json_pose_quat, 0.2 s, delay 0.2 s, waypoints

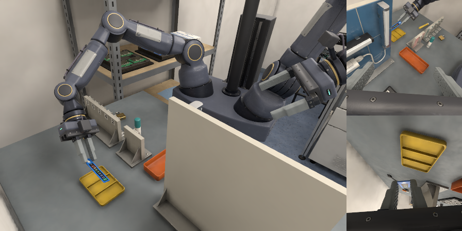R 644 -183 100, 30 73 -62, -93 6 -37, 21. L 379 228 359, 37 -70 -61, -85 -52 8, 110. Base. Camera 912 297 625, -69 -45 -57, -58 81 6
{"right": {"position": [0.644, -0.183, 0.100], "rotation": [0.411, -0.668, 0.603, 0.147], "gripper": 0.021}, "left": {"position": [0.379, 0.228, 0.359], "rotation": [0.249, 0.791, -0.422, 0.366], "gripper": 0.110}, "base": [0.000, 0.000, 0.000]}

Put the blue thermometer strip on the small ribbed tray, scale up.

{"right": {"position": [0.640, -0.185, 0.062], "rotation": [0.373, -0.609, 0.648, 0.264], "gripper": 0.014}, "left": {"position": [0.379, 0.229, 0.359]}, "base": [0.001, 0.000, 0.000]}
